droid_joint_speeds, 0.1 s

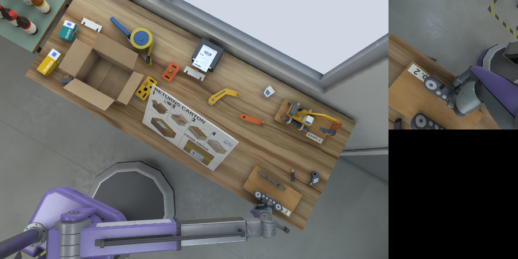R joints 64 77 229 11 -70 121, 437 -646 45, 76 -10 -65, -64 9 -76, 9, tips 16 38 119, 23 62 122, 6 62 121, -8 31 76, -18 31 68. Torso joints 694. Base. Camera 467 -245 1416, 10 4 -99, 43 -90 1

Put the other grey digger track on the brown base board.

[-0.02, 0.04, -0.001, -0.01, -0.04, 0.03, 1.00, 0.004, 0.030, -0.018, -0.005, -0.026, -0.007, -0.010, -0.020, -0.009, 0.001, -0.003, -0.014, 0.003, 0.005, -0.015, 0.000, 0.000, 0.000, 0.00]
